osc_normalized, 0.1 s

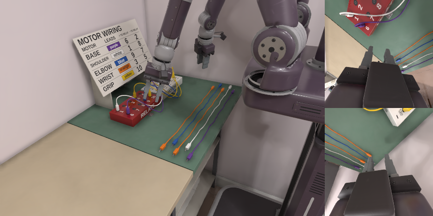R 408 -211 144, 15 -24 -96, 82 -51 25, 34. L 455 181 142, 26 18 -95, -85 -42 -31, 35. Base. Camera 17 814 565, 45 -72 -53, -86 -51 -4

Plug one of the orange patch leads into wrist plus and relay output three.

[-0.050, -0.017, -0.010, -0.121, 0.090, 0.094, 0.19, -0.085, 0.067, -0.009, 0.134, 0.091, -0.065, 0.20, 0.000, 0.000, 0.000]
